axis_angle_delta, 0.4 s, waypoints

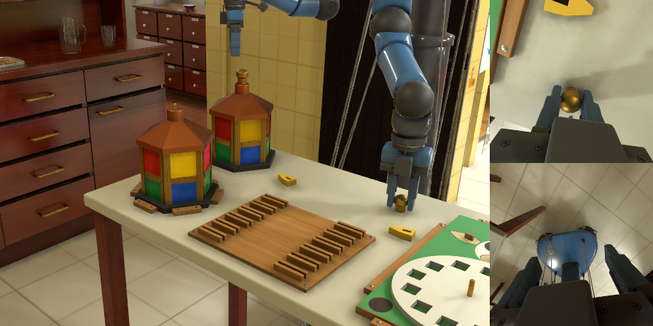R 449 -105 205, 0 0 -100, 0 -100 0, 94. L 124 599 14, 0 0 -100, 88 -47 0, 31. Base. Camera 519 1627 526, -6 -92 -38, -100 6 1

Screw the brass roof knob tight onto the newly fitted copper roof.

left position: 0.0 0.0 0.8; gripper: 0.0
base: 0.0 0.0 0.0
